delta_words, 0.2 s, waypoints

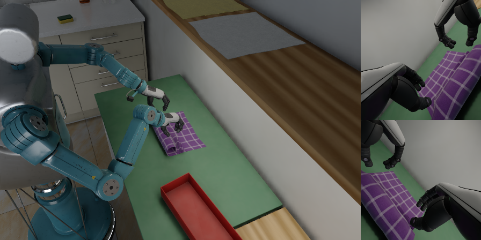R -25 836 833, 11 99 8, 81 -14 57, 28, tips 15 25 125, 21 68 125, 4 68 125. L -90 837 987, 14 99 2, -98 14 -14, 28, tips 15 -25 124, 21 -69 125, 4 -68 125. Base. Camera 938, 1 68 74, 100 -1 0

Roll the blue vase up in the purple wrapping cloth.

R left 36 down 7 near 5 tipaway 6 ccw 2 tipright 7 open 1t500501500i500500500m500500501 L left 29 down 7 near 22 tipaway 1 tipright 10 open 1t500500500i500499500m500500500 B500501500
